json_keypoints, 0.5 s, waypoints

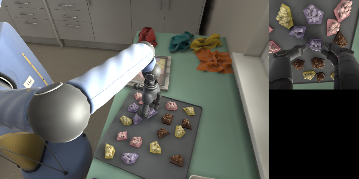R 737 -177 47, 0 0 -100, 60 80 0, 48, tips 0 -36 177, 15 35 178, -15 35 178. Base. Camera 634 -766 835, 3 69 -73, 100 -8 -3
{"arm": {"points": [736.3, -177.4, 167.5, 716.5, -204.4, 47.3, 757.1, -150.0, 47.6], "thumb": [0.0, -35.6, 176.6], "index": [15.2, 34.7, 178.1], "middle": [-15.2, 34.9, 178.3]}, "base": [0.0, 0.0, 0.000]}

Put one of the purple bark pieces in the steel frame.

{"arm": {"points": [748.7, -122.7, 220.2, 739.6, -147.5, 100.2, 758.2, -97.5, 100.3], "thumb": [0.0, -26.9, 174.8], "index": [15.2, 28.0, 177.0], "middle": [-15.2, 28.1, 177.2]}, "base": [-0.1, 0.2, 0.000]}
